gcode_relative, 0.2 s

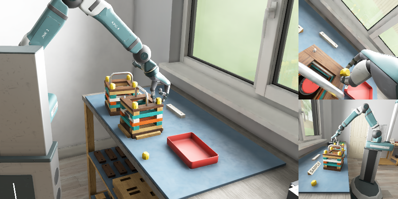R 218 -534 175, -8 9 -99, 33 -94 -11, 15, tips 14 25 124, 16 67 124, 7 43 69. Base. Camera -1079 -396 714, 92 -7 -38, -6 -100 3

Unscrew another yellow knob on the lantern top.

G91 G1 X-2.2 Y0.3 Z0.0 A3.7 B-12.3 C-22.2 S7.8
M100 (thumb) 0.7 7.7 -0.8
M100 (index) 0.0 -3.2 0.0
M100 (middle) 0.0 0.0 4.8
